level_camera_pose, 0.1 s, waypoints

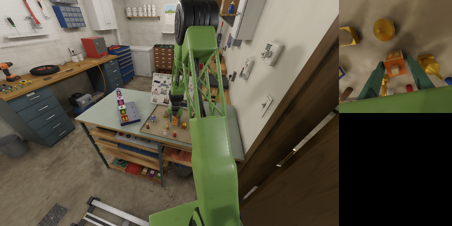R 45 659 732, 0 100 0, 98 0 -19, 56. Base. Head -14 38. Camera 691, 0 61 79, 100 0 0
R511665433500600500598500481056 B500500500 E500500

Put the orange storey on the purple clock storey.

R511666433500600500598500482056
